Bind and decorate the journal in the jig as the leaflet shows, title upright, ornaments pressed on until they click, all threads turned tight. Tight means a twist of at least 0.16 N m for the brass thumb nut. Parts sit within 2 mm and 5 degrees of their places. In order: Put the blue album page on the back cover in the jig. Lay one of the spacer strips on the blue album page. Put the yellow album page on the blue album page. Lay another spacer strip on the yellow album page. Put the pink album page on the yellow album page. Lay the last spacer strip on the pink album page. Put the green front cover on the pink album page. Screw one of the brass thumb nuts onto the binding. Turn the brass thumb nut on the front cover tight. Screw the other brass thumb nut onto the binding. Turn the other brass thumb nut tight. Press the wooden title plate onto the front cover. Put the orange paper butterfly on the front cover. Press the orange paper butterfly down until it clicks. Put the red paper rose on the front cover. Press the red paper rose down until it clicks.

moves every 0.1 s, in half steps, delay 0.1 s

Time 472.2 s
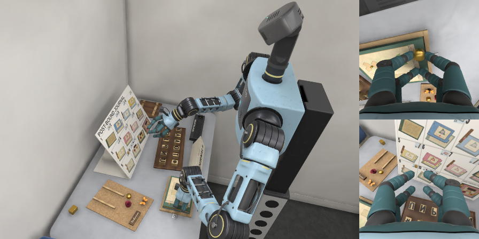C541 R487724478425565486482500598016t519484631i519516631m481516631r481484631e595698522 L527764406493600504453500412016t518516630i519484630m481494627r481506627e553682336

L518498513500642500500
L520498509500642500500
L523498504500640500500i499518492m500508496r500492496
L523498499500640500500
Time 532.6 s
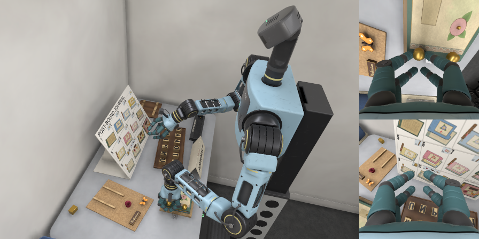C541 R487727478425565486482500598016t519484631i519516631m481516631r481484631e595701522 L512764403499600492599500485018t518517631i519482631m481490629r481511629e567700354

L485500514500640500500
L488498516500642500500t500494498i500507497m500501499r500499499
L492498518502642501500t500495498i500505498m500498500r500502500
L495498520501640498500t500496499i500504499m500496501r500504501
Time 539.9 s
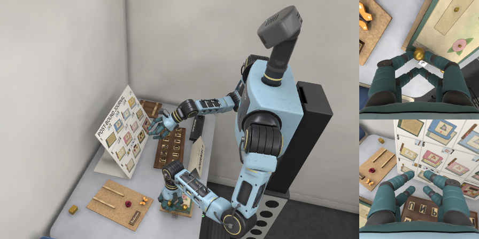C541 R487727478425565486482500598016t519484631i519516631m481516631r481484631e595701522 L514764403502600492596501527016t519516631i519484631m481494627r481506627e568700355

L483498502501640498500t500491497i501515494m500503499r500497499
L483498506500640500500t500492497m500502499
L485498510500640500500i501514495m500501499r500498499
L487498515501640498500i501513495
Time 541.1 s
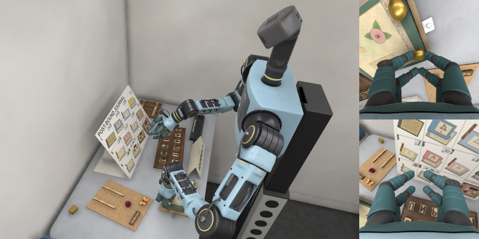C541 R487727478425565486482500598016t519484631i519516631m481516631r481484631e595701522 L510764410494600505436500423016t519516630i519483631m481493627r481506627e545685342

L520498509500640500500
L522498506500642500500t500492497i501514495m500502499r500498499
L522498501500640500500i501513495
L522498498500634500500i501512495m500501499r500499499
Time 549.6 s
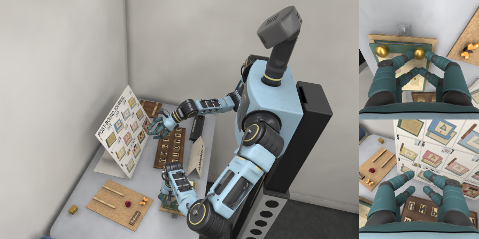C541 R487727478425565486482500598016t519484631i519516631m481516631r481484631e595701522 L514764412502600508402500522017t519517630i519484631m481494627r481506627e538680341

L506498497500550500500t499489496i501519492m500507497r500493497
hold
Lt500491497i501516493m500504498r500496498
Lt500495499i501510497m500499501r500501501
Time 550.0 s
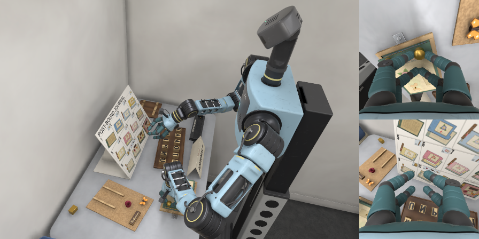C541 R487727478425565486482500598016t519484631i519516631m481516631r481484631e595701522 L515764411504600507414500551017t518517630i519484631m481494627r481506627e536678341

Lt500497499i501506498m500498501r500502501
L502498501500494500500t500499499i500502499m500499500r500501500
L500498500500486500500t500501499i500499499
L497498501500466500500t500503500i500498500m500498500r500502500
L494498503500444500500t500503500i500497500m500497500r500503500
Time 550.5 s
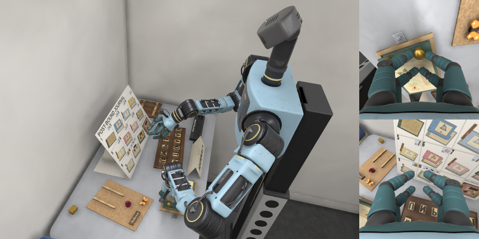C541 R487727478425565486482500598016t519484631i519516631m481516631r481484631e595701522 L515764411504600507412500548020t518519630i519482631m481492628r481508628e536678341

L489498503500412500500
L485498503500386500500i500497500m500494501r500506501
L482500499499368502500m500492502r500508502
L482500495500362500500m500491502r500509502
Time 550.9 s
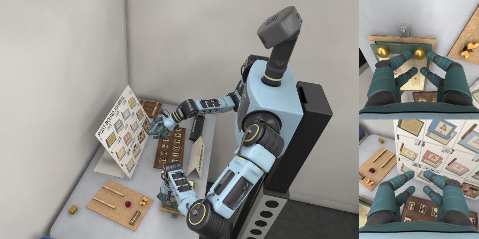C541 R487727478425565486482500598016t519484631i519516631m481516631r481484631e595701522 L513764412501600508400500505026t518521630i519480631m481489628r481511628e538680341

L484500491500360500500t500500501m500493502r500507502
L486498488500360500500r500505502
L488498484498360499500m500497501r500503501
L492498482499360502500
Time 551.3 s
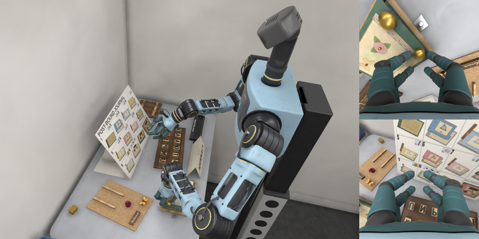C541 R487727478425565486482500598016t519484631i519516631m481516631r481484631e595701522 L510764410495600506429501429027t518522631i519478631m481481630r481519630e543684342

L497500482499360502500
L500500479499360502500r500501500
L505500480500358500500
L509498480500358500500
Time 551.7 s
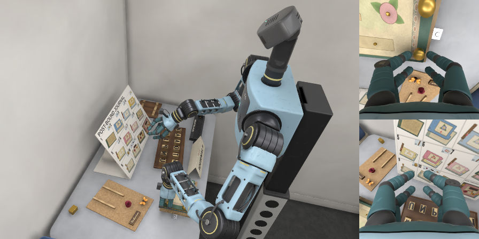C541 R487727478425565486482500598016t519484631i519516631m481516631r481484631e595701522 L508764407492600500506500400027t518522631i519478631m481479631r481521631e549688343

L514498483500360500500
L517498487499360502500
L519500490497360501500e541528525
L522500494498360499500
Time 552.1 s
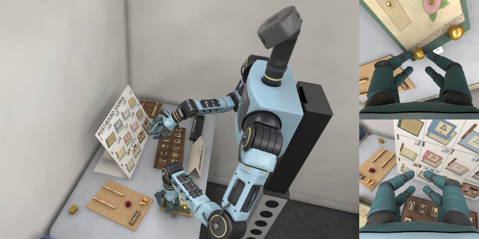C541 R487727478425565486482500598016t519484631i519516631m481516631r481484631e595701522 L510764404495600495579500438027t518522631i519478631m481479631r481521631e556693346

L523500497498360499500
L523500499499360502500
L522500506499360502500
L520500509499360502500
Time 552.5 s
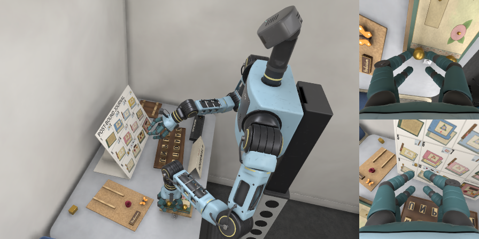C541 R487727478425565486482500598016t519484631i519516631m481516631r481484631e595701522 L514764403502600493598500518027t518522631i519478631m481479631r481521631e564698351

L517500514500360500500
L516500516498360499500
L512498519498360499500e549518572
L507498520497360501500e547514575
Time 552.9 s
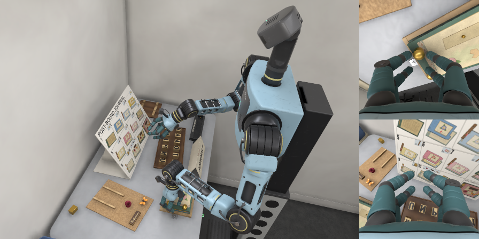C541 R487727478425565486482500598016t519484631i519516631m481516631r481484631e595701522 L517764405507600497552499586027t518521631i519478631m481479631r481521631e575703362

L502498522497360501500e544510580
L498500520499360502500e543506587
L494500519500362500500e538500591
L491500516499368502500e531496587
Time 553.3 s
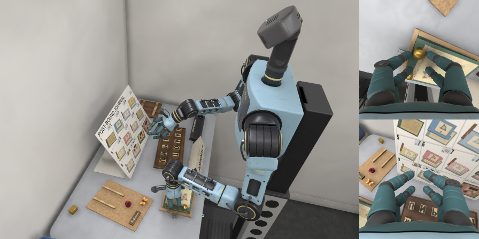C541 R487727478425565486482500598016t519484631i519516631m481516631r481484631e595701522 L517764408508600503470500595027t518521631i519478631m481479631r481521631e583705375

L494500510497408501500
L497500505497452501500
L499498502
hold
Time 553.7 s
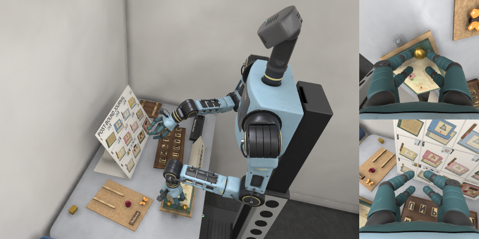C541 R487727478425565486482500598016t519484631i519516631m481516631r481484631e595701522 L516764411505600506421500561027t518521631i519478631m481479631r481521631e587704387

hold
L500500500t500494500i500505500m500505500r500495500
L500500500500502500500
L500500500500504500500i500505500
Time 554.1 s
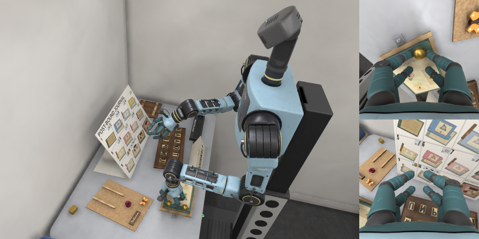C541 R487727478425565486482500598016t519484631i519516631m481516631r481484631e595701522 L516764411505600506420500560025t518520631i519479631m481480631r481521631e587704387

L501500498500506500500t500498499i500503499m500502499r500498499
L504500498502512501500t500493496i500511495m500509496r500491496
L504500498502518501500t500488495i500519492m500516493r500484493
L505498496500534500500t500487494i500520491m500517492r500483492
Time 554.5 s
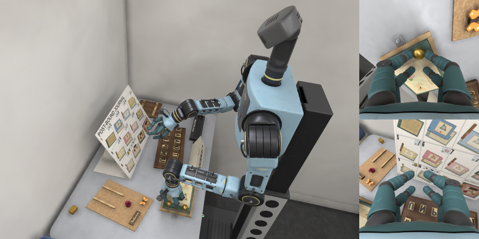C541 R487727478425565486482500598016t519484631i519516631m481516631r481484631e595701522 L516764411505600506422500563019t518517631i519482631m481485630r481516630e586704387

L506498494500552500500t500486494i500520491r500487494
L507498488500584500500t500485495i500522491m500510496r500490496e478504441
L509498484500612500500e468502422
L507498479500632500500t500486495i500522490e461498411
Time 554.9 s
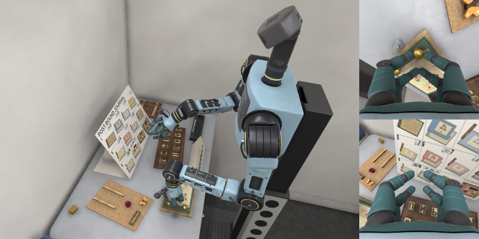C541 R487727478425565486482500598016t519484631i519516631m481516631r481484631e595701522 L516764410506600504444500583017t519516630i519483631m481494626r481506626e585705381

L504498477501640498500e455492412
L499500477501642498500t500489495i500519492m500506497r500494497e451486417
L494500478501640498500t500490496i500516493m500503498r500496498e446482421
L490500481502640501500t500491497i500515495m500502499r500498499
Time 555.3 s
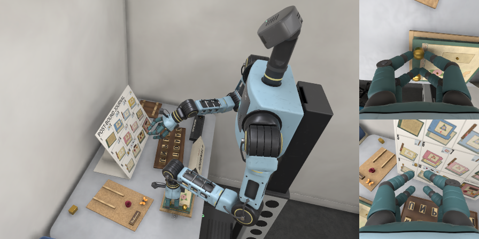C541 R487727478425565486482500598016t519484631i519516631m481516631r481484631e595701522 L517764406508600498521501598017t519516631i519483631m481494627r481506627e578704367

L487498483502640501500t500492497i500514495m500502499
L485498487501642498500t500490497i500516494m500504499r500497499
L480498491501642498500
L480498495501640498500
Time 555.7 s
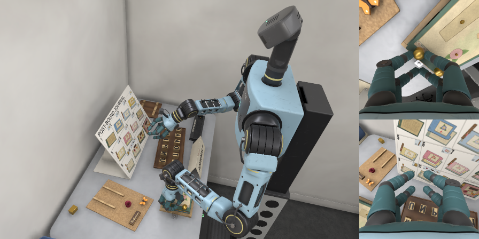C541 R487727478425565486482500598016t519484631i519516631m481516631r481484631e595701522 L515764403503600493587501550017t518516631i519483631m481494627r481507627e568700355

L479498500502640501500
L481498505502640501500t500491497i500513495m500501499r500498499
L482498508500640500500t500492498i500512496m500500499r500499500
L484498512500640500500t500493498i500510497m500499500r500501500
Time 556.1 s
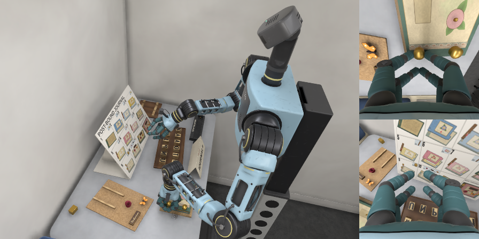C541 R487727478425565486482500598016t519484631i519516631m481516631r481484631e595701522 L511764403497600493595500468017t518517631i519483631m481494628r481507628e559695348

L487498515500640500500m500499500
L492500518501640498500t500493498i500509497m500499501
L495500520501640498500t500494498m500498501r500501501
L500498521501640498500
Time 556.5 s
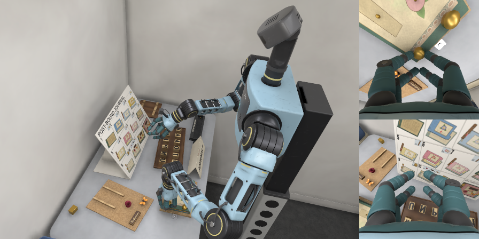C541 R487727478425565486482500598016t519484631i519516631m481516631r481484631e595701522 L509764405493600497539500408018t519517631i519483631m481492628r481508628e551690344

L504498521500640500500
L510498519500640500500i500509497r500501500
L512498519500642500500
L516498516500642500500t500495498i500508497m500499500r500501500
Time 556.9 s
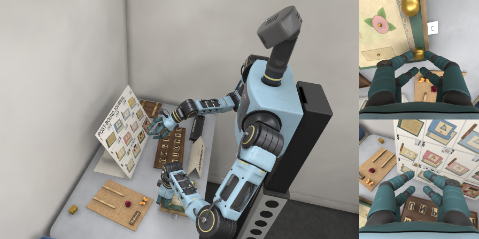C541 R487727478425565486482500598016t519484631i519516631m481516631r481484631e595701522 L509764409493600503457500410018t519517631i519482631m481491628r481509629e545685342

L518498513500640500500i500509497
L521498507501640498500t500493498i500510497m500501500r500499500
L521498503501640498500t500491497i500513495m500504498r500496498
L522498498501640498500t500489496i500516494m500507497r500493497
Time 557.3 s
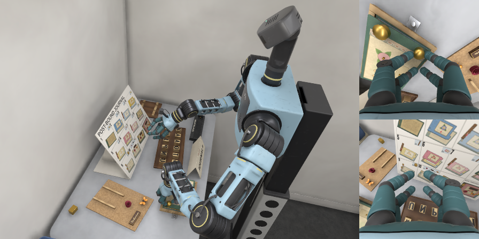C541 R487727478425565486482500598016t519484631i519516631m481516631r481484631e595701522 L512764412498600507404500472018t519517631i519482631m481491628r481510628e540681342

L521498496500634500500t500490497i500515494m500505498r500495498
L515498495500594500500t500492497i500514495m500502499r500498499
L509498496500550500500i500513496m500501500r500499500
Lt500493498i500511496m500499500r500501500
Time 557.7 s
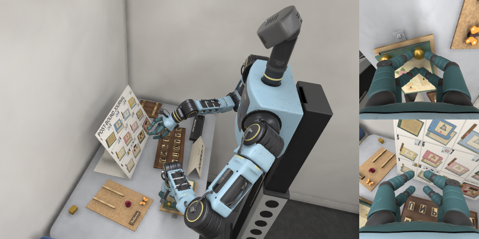C541 R487727478425565486482500598016t519484631i519516631m481516631r481484631e595701522 L515764411504600507412500547017t519516631i519482631m481493627r481507627e536678342

Lt500494498
Li500510496m500499500r500502500
L500498500500498500500t500495499i500507498
L500498500500494500500t500498499i500502499r500500501
